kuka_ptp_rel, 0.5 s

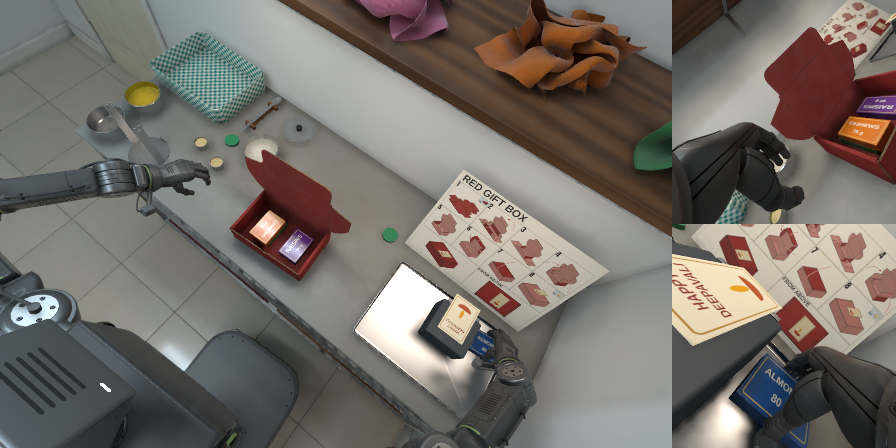R joints 66 56 -88 34 124 -38 -43, 582 -573 24, 0 0 -100, 100 3 0, 73, tips 13 -4 105, 18 81 105, 3 81 105, -10 80 102, -23 66 91. L joints 62 94 -73 129 60 -31 30, 459 316 189, 25 -9 -96, -91 33 -26, 36, tips 13 -15 104, 18 -63 105, 3 -64 106, -10 -64 102, -23 -66 92. Torso joints 682. Base. Camera 257 -178 967, 38 16 -91, 55 -83 8

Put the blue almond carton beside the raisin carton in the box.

R: GRIP(60.8)
R: SET_thumb({thumb_x 0.2, thumb_y 3.9, thumb_z 0.2})
R: SET_index({index_x 0.0, index_y -8.0, index_z 0.3})
R: SET_middle({middle_x 0.1, middle_y -6.8, middle_z 0.0})
R: SET_ring({ring_x 0.0, ring_y -6.8, ring_z 0.0})
R: SET_little({little_x -0.2, little_y -7.3, little_z 0.1})
L: GRIP(36.1)
